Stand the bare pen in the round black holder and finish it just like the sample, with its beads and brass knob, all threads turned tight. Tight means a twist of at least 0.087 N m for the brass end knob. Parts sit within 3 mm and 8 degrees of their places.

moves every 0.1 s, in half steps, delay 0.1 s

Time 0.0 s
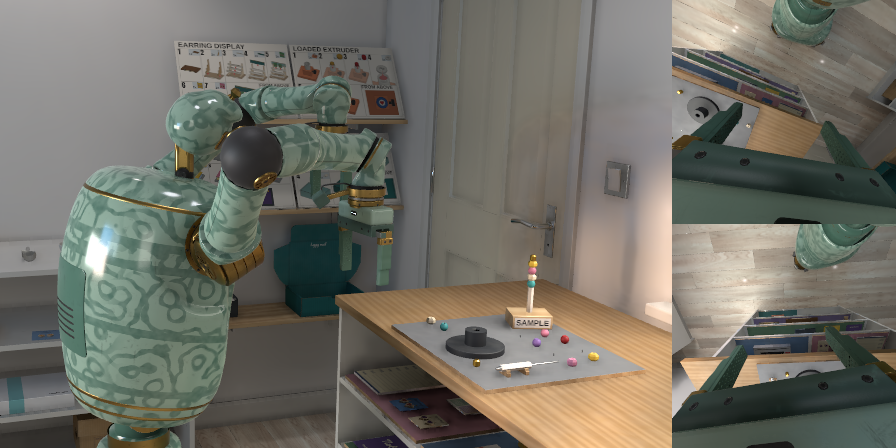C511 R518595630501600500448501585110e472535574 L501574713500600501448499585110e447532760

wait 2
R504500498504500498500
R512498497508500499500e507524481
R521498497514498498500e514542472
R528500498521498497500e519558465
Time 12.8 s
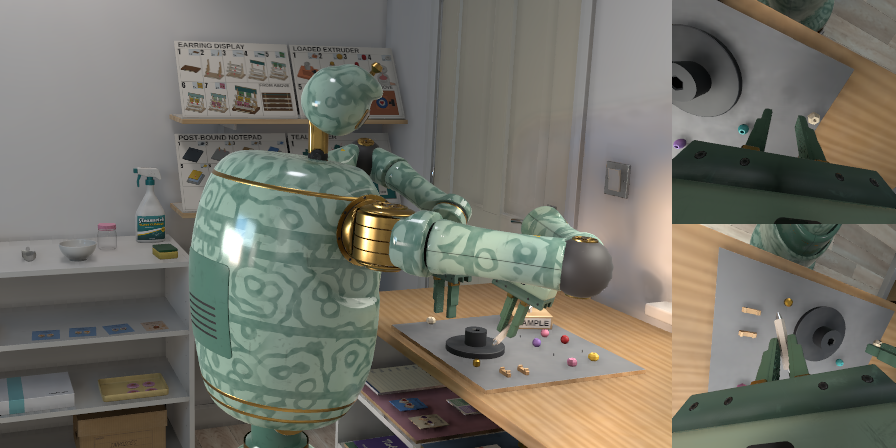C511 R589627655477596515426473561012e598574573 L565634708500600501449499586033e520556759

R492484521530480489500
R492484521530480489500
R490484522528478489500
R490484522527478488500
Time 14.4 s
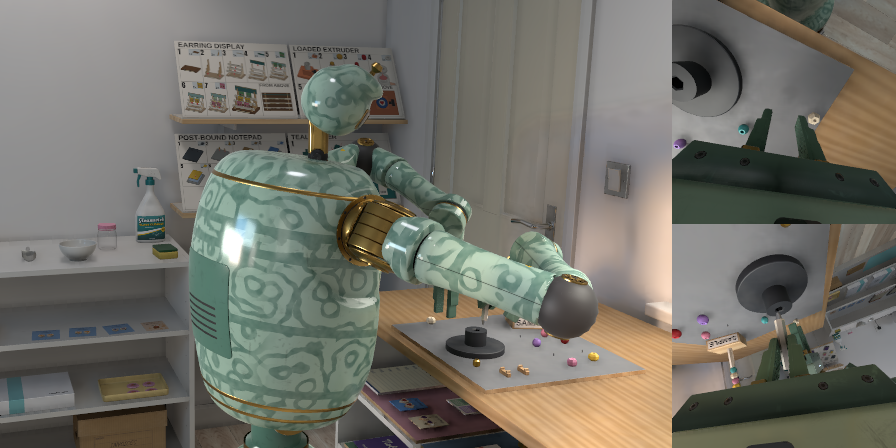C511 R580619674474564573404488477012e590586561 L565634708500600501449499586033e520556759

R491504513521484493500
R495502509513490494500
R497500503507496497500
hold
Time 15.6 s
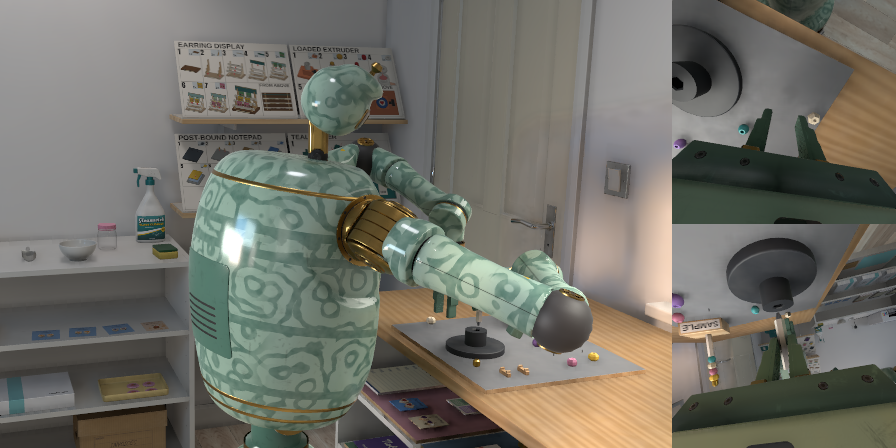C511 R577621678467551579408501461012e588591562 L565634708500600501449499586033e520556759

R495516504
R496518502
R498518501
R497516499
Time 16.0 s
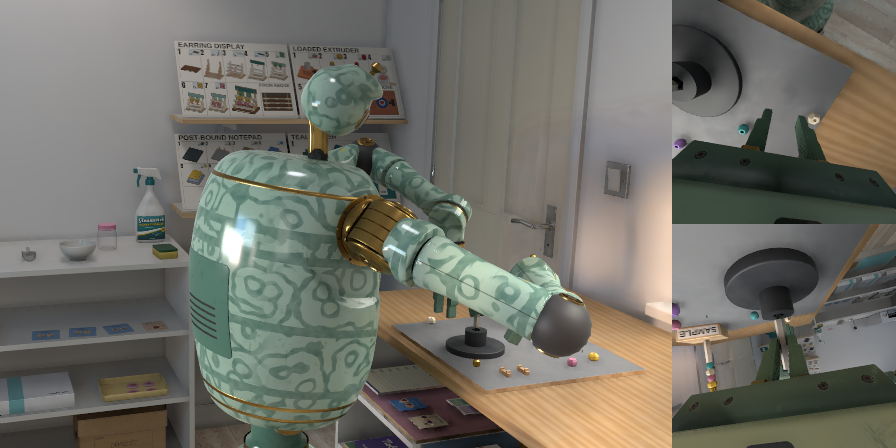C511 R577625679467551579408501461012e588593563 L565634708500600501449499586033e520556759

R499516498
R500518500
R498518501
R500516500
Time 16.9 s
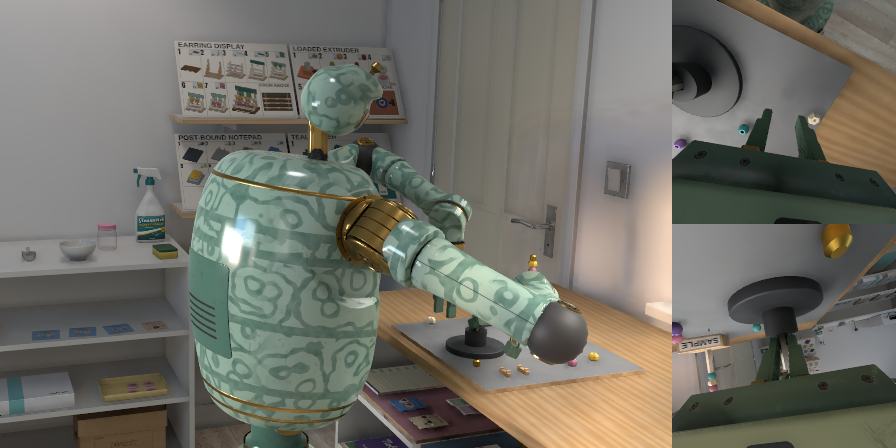C511 R577630679467551580408501461012e587596563 L565634708500600501449499586033e520556759

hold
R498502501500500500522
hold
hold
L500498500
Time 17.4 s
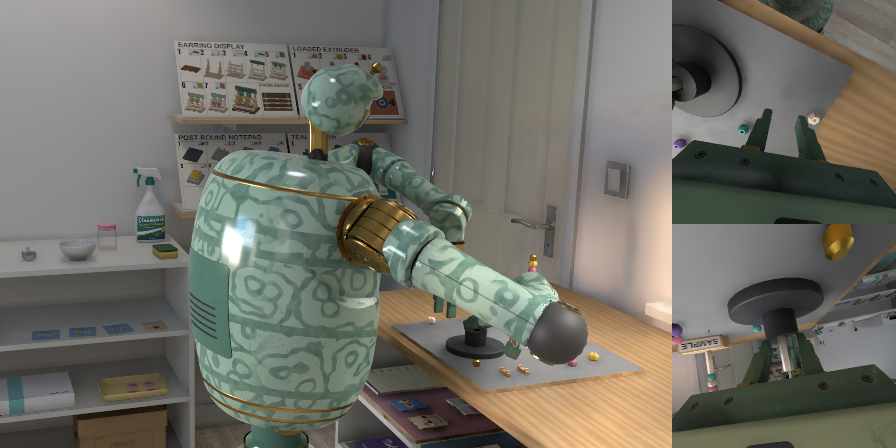C511 R577631679467551580408501461034e587596563 L565634708500600501449499586033e520556759

R501496493 L505498498
R506490484 L514498496
R513482475 L528500489
R521476464497502499500 L548498485
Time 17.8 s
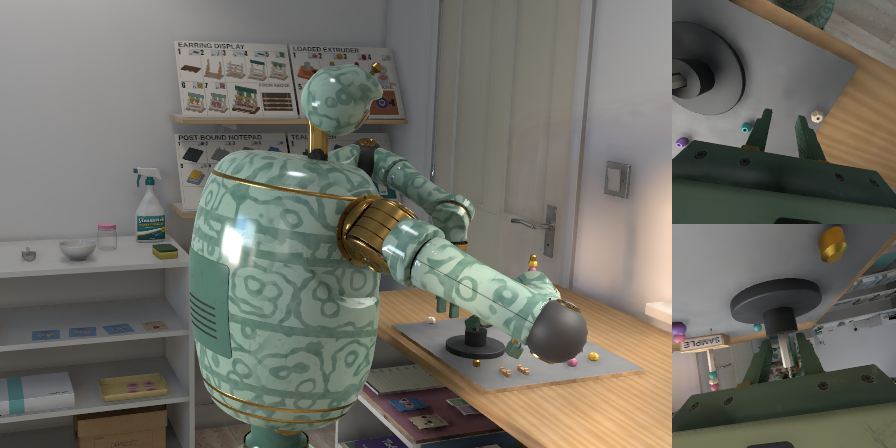C511 R577630677467551580408501461034e587595562 L567634707500600501449499586033e520556758

R532480468491506500500 L562498481
R541490484480510500500 L563498480
R549502502473514499500 L554500484
R552508514468516497500 L539500489
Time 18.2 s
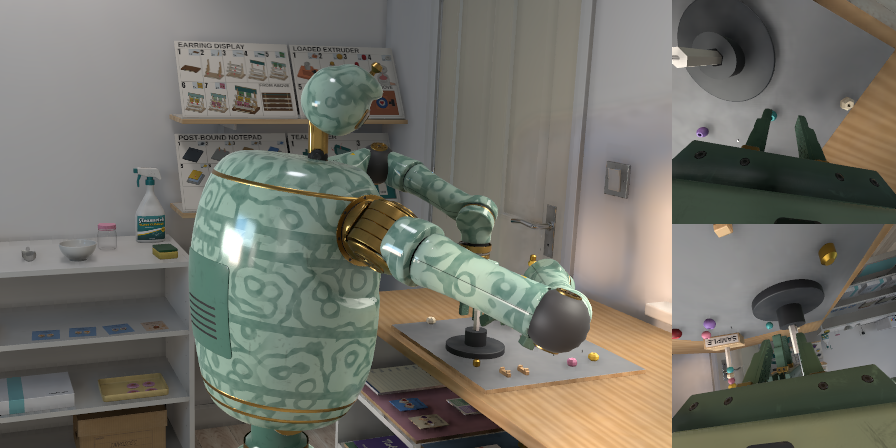C511 R585627672472559576406498467034e586590558 L580633703499600501449499586033e527558750

R554510517465518496500 L521498493
R554510517465518496500
R554512517466518498500
R554512517466520498500
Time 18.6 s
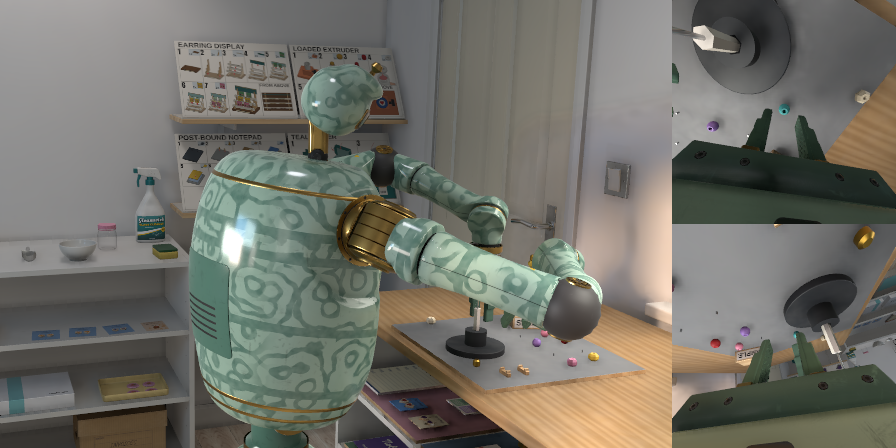C511 R597629675483577562402493480034e593588568 L584633701499600501449499586033e530558745

R553510515465520496500
R553510515465518496500 L500500500
R553510515465518496500
R551510516465518496500
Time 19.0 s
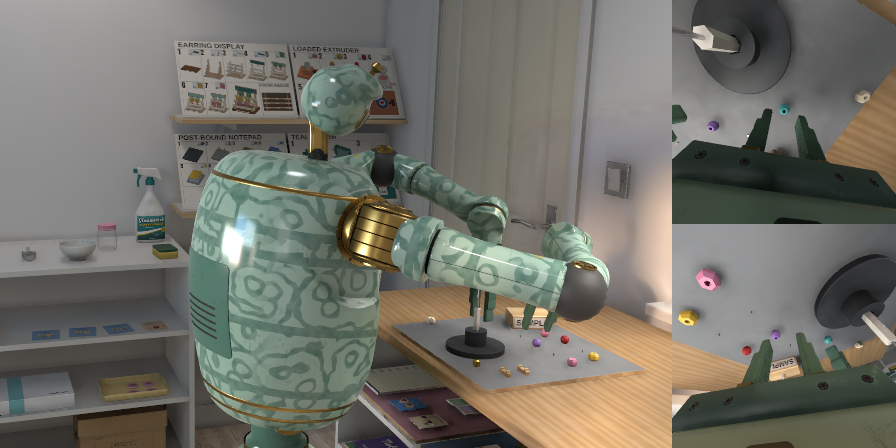C511 R609631679492590542400493496034e599585582 L584633702500600501449499586033e530558745

R551510516466518498500
R551510516466518498500
R550508514465518496500
R549508515467518495500
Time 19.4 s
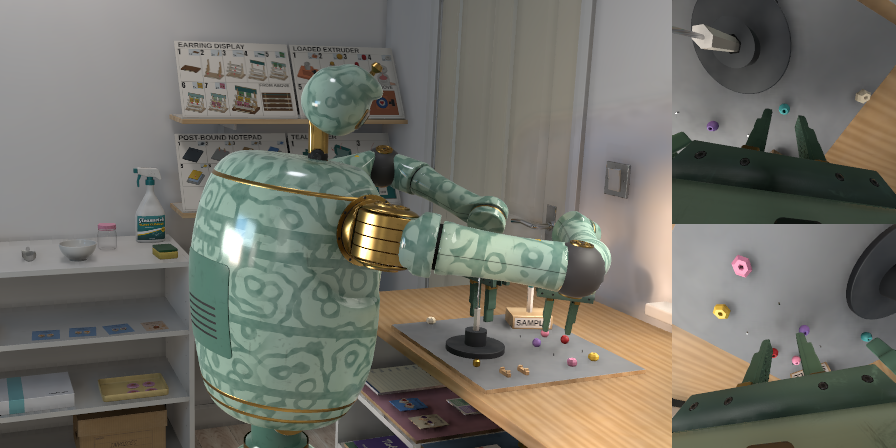C511 R621633682498598519401496512034e603580598 L584634702500600501449499586033e530559745

R541508512472514497500
R527506507479510498500
R515502504488506499500
R505500502
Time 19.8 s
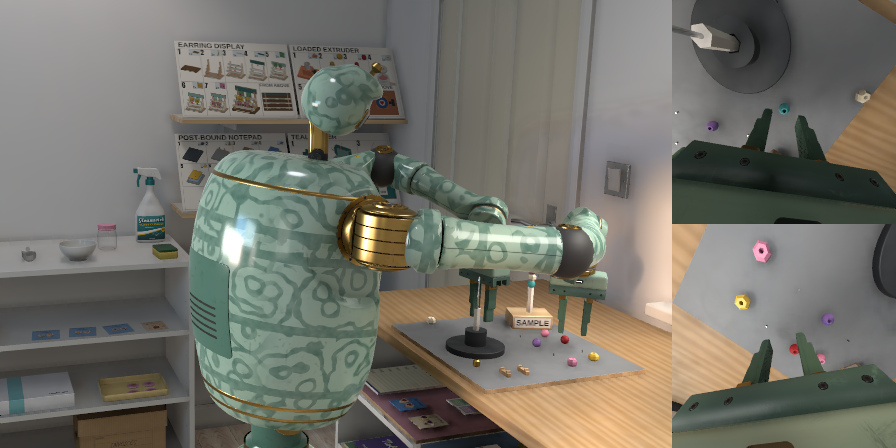C511 R629634684501600500402501522034e603576614 L584634702500600501449499586033e530559745

hold
hold
hold
L498504501
L498512501
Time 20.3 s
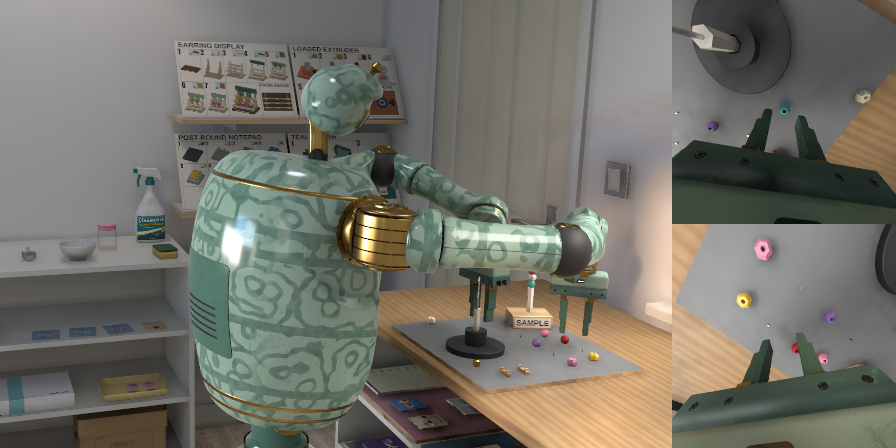C511 R630634684501600500403501522034e602576616 L584634702500600501449499586033e530559745

L497522499
L499528498
L499528498
L499524498
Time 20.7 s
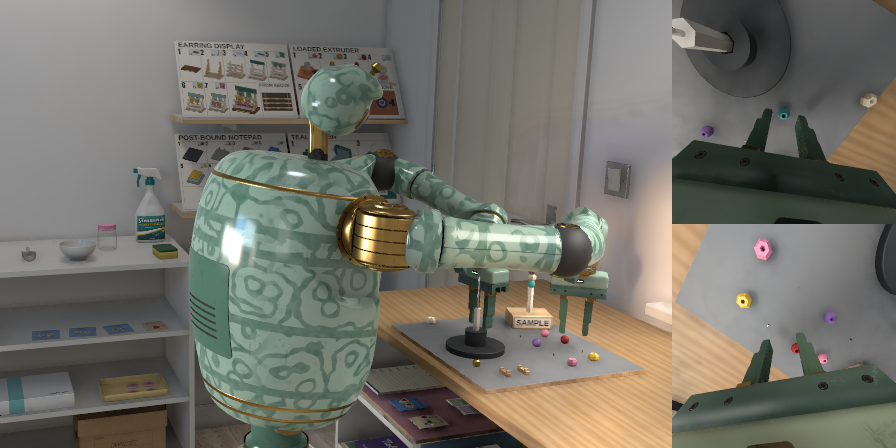C511 R630634684501600500403501522034e602576616 L584638702500600501449499586033e531561745

L499516498
L499510498
L498504501
hold
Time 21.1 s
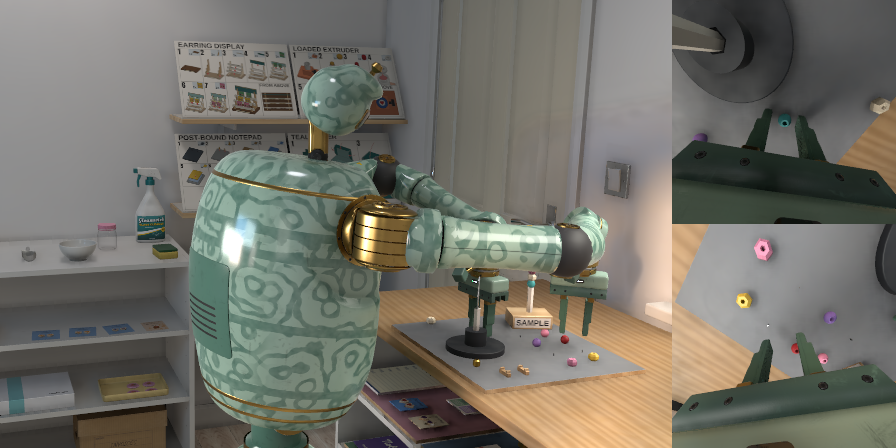C511 R630634684501600500403501522034e602576616 L584642701500600501449499586033e531564745

hold
L499498498500500500481
hold
hold
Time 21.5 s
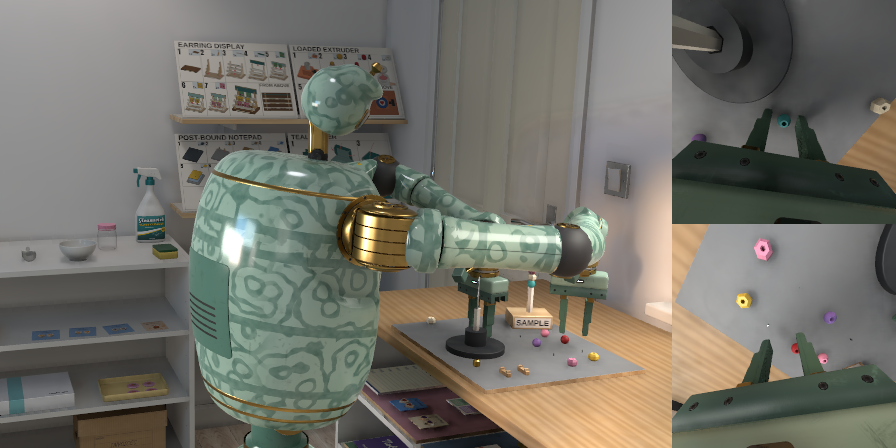C511 R630634684501600500403501522034e602576616 L584642701500600501449499586031e531564745

hold
hold
L498492501
L498478501
L498458495
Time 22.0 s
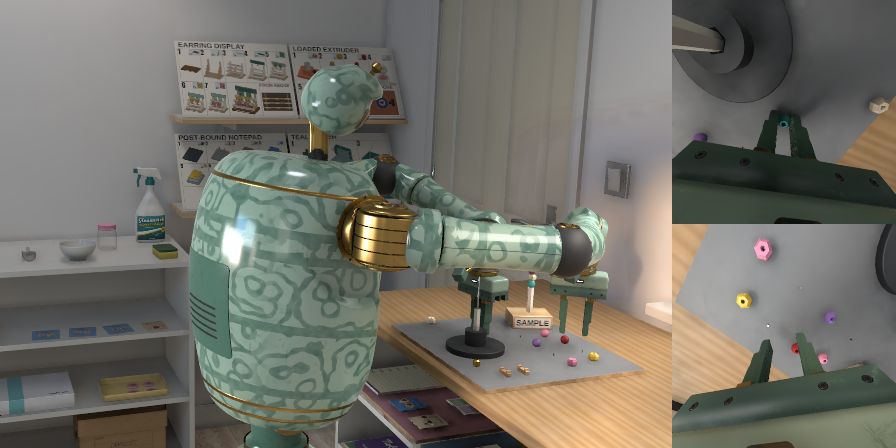C511 R630634684501600500403501522034e602576616 L584641702500600501449499586017e531563745

L496440486
L495424474
L492416464
L490410458
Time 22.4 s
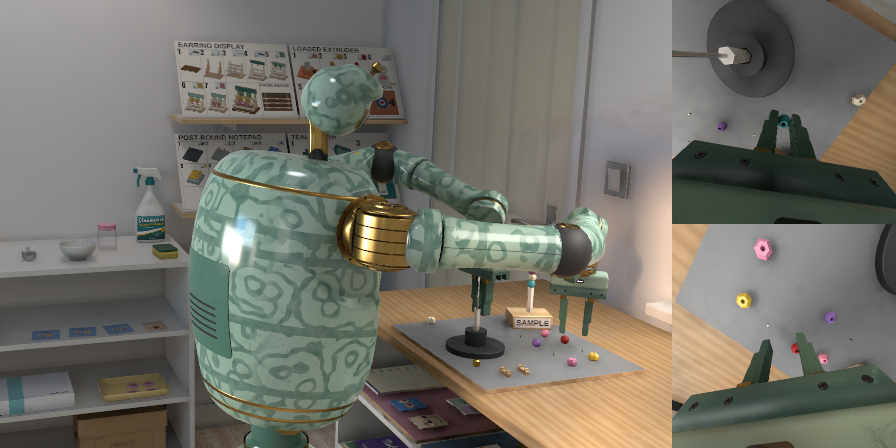C511 R630634684501600500403501522034e602576616 L583628698500600501449500586017e530556744

L489408457
L488408455
L487412453
L486428449
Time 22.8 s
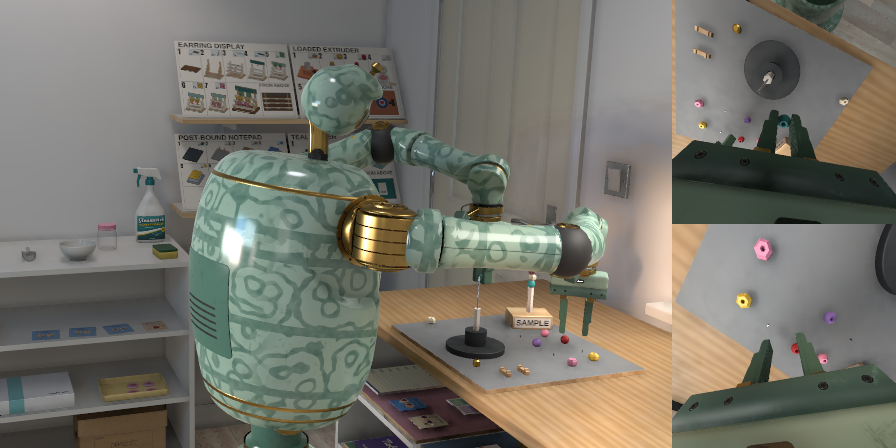C511 R630634684501600500403501522034e602576616 L581608688500600501449499586017e529544739

L488444449
L489468457
L492486468
L495496485
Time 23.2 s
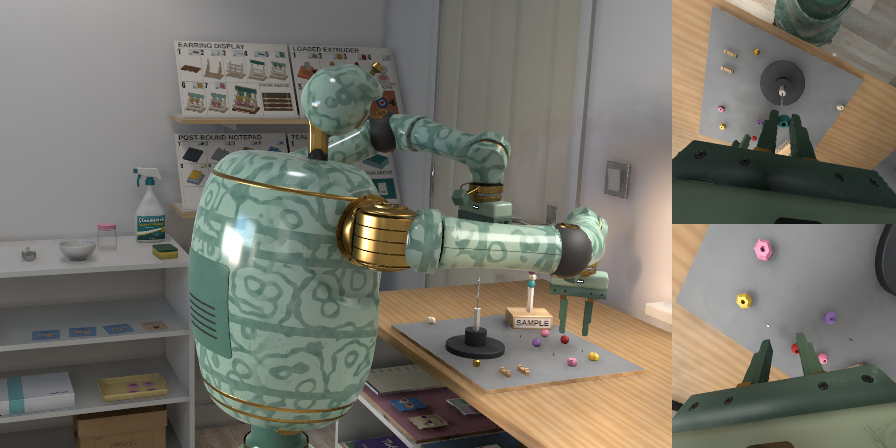C511 R630634684501600500403501522034e602576616 L578598679500600501448499586017e529537732

hold
L497500499
hold
hold
L500502500
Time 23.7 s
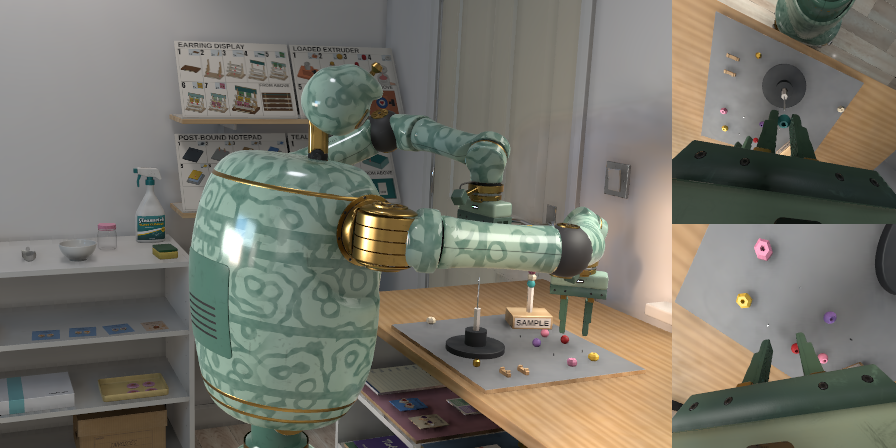C511 R630634684501600500403501522034e602576616 L578598677500600501448499586017e530537731

L500508500
L498514501
L497520499
L498524501
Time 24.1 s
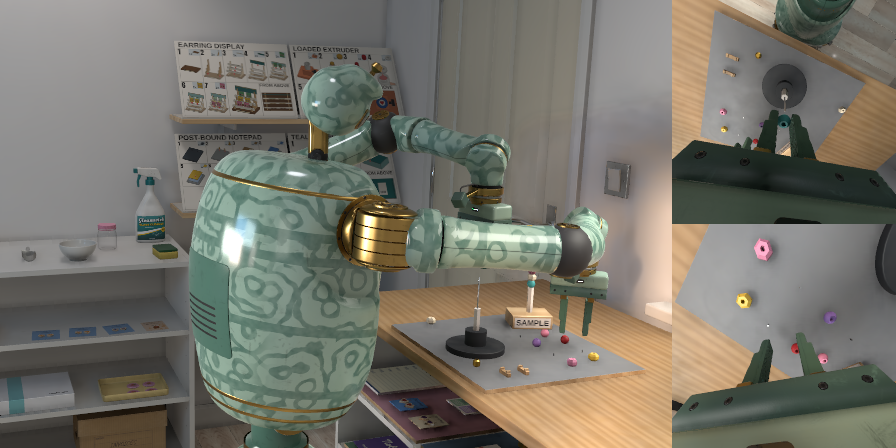C511 R630634684501600500403501522034e602576616 L578600677500600501449499586017e530538731

L500530500
L500534500
L497542499
L497548499
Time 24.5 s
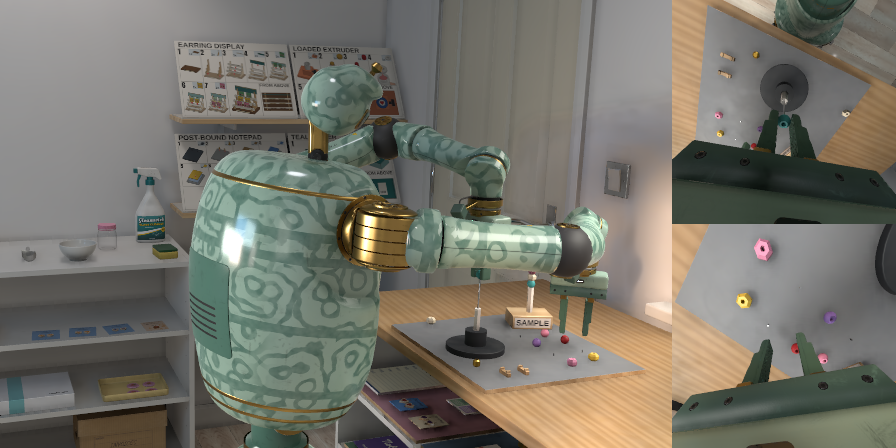C511 R630634684501600500403501522034e602576616 L578606678500600501448499586017e531542732

L497552499
L499548498
L497540499
L497526499
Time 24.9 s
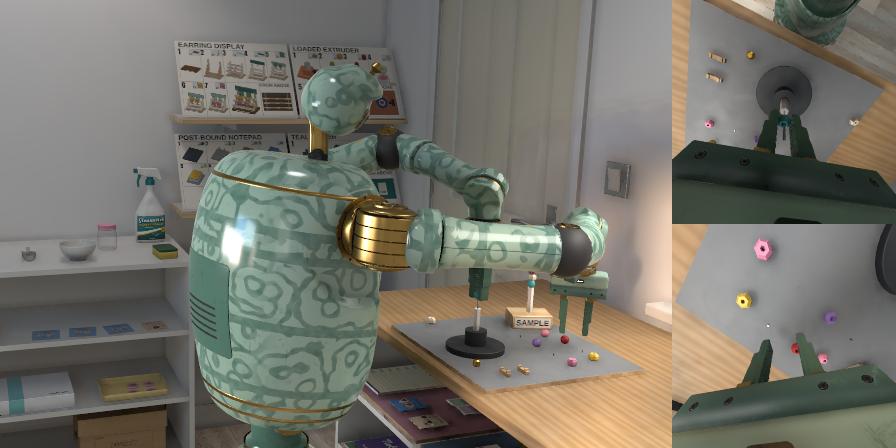C511 R630634684501600500403501522034e602576616 L578617677499600501449499586017e533548733

L499514498
L500504500
hold
hold
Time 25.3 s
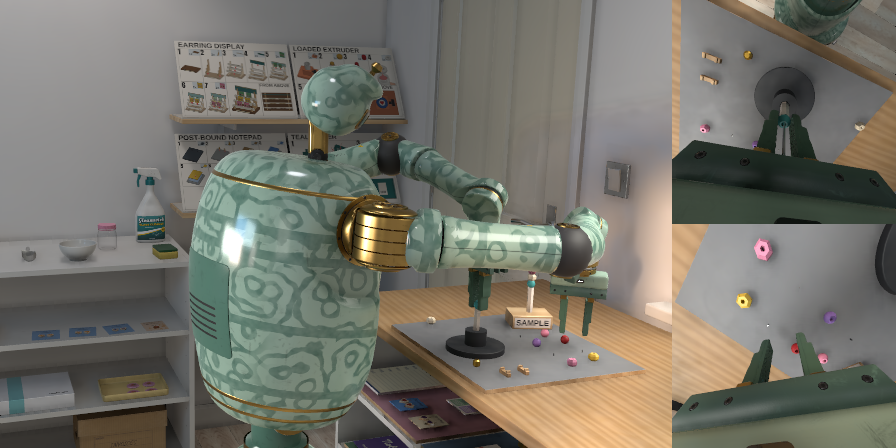C511 R630634684501600500403501522034e602576616 L578621677500600501449499586017e534550733

hold
L498500501500500500517
hold
hold
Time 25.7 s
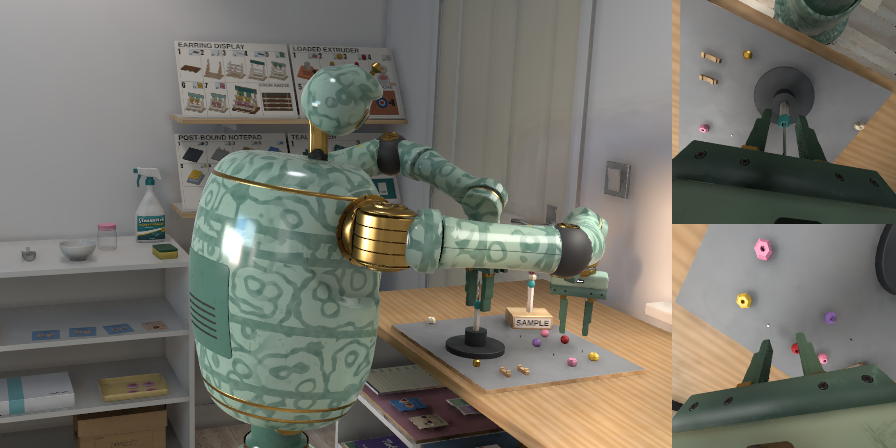C511 R630634684501600500403501522034e602576616 L578621678500600501449499586034e534550733

L499498498
L505496502
L515494509
L522494521500498500500
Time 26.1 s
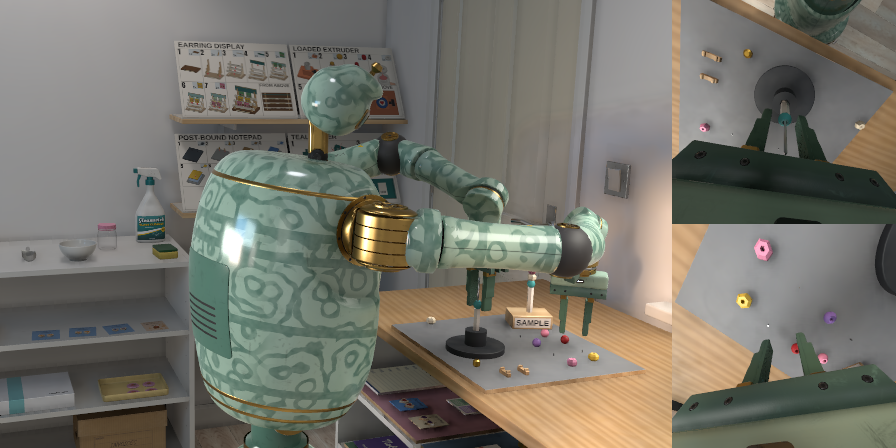C511 R630634684501600500403501522034e602576616 L578621678500600501449499586034e534550733

L531494534500496500500
R495498504500502500500 L520500548500492500500
R489498514500506500500 L492510561500486500500e482510548
R479498531500510500500 L464522571500482500500
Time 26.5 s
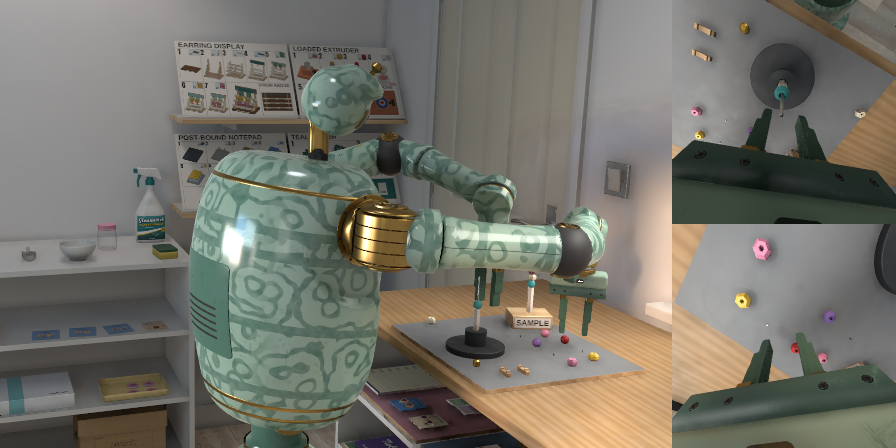C511 R629634684501600500403501523034e602576616 L583620686499600500445499583034e533550735

R469500552500516500500 L444528576500478500500
R460500562498520501500 L438532576500476500500
R456498564498520501500 L436532577500476500500
R463498554500516500500 L437530575501478502500
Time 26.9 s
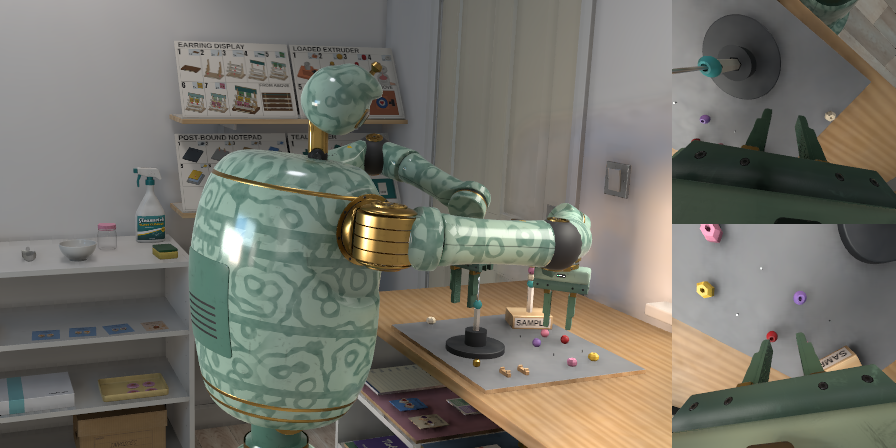C511 R623634696501600499406501535034e600575625 L572627702500600500432500573034e525553751

R473500538502512499500 L438530572501478502500
R486500522502508499500 L450526560501480502500
L464518543501486502500
R498498501500500500500 L479508522
